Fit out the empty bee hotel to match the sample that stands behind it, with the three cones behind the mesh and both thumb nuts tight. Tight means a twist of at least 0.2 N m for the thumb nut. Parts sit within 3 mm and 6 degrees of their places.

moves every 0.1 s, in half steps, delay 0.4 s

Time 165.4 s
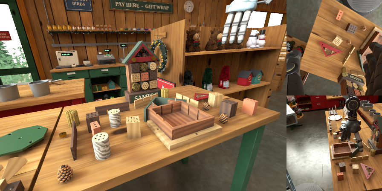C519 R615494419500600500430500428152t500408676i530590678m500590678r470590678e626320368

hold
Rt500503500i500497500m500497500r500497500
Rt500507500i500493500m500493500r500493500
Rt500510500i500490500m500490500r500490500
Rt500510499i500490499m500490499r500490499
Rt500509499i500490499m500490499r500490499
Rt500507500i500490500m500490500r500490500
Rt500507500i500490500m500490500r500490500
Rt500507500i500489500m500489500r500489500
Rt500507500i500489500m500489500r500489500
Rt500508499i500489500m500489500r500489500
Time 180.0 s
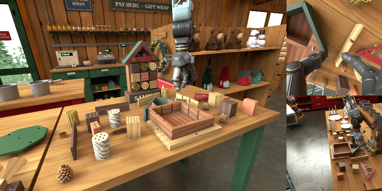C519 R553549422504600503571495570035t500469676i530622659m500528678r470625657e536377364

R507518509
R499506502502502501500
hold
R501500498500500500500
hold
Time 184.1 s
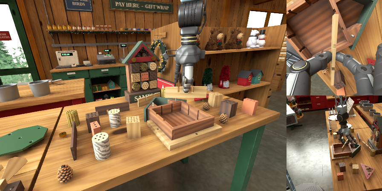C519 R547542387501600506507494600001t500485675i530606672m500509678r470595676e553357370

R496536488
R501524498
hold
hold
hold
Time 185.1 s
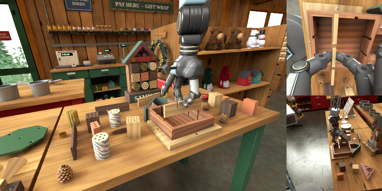C519 R540550369498600506462494592001t500485675i530606672m500509678r470595676e552366374

R498504499500500506500
R500508500
R502508501
R500508500
R503504499
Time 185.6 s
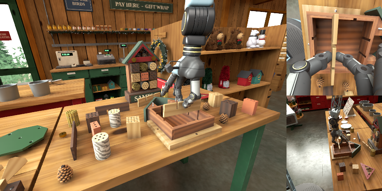C519 R540551369492599506462491592001t500485675i530606672m500509678r470595676e564369383

R506504502
R504504501501500498500
R500506500502500494500
R495506496503500493500
R493508497502500494500
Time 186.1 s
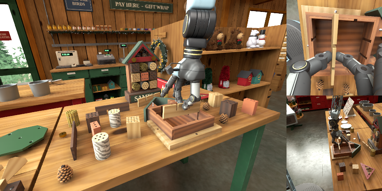C519 R540553369490599506462491592001t500485675i530606672m500509678r470595676e566371386

R497506501501500496500
R500502500
hold
hold
hold
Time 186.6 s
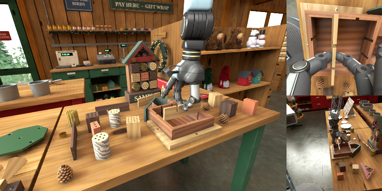C519 R540554368494600508462491592001t500485675i530606672m500509678r470595676e560372382

R500512500
R498524499501500498500
R496530499
R498526499
R498528499502500501500
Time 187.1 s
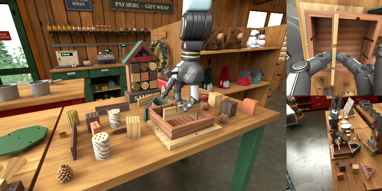C519 R540554368495600508462491592001t500485675i530606672m500509678r470595676e559372382

R501532498
R500530500
R500522500
R500512500
hold
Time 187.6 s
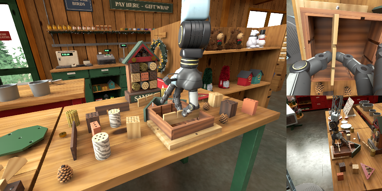C519 R540561368496600508462491592001t500485675i530606672m500510678r470595676e557379383

hold
hold
R501498498t500511496m500482492
Rt500499500i500501500m500499500
R500498500m500501500
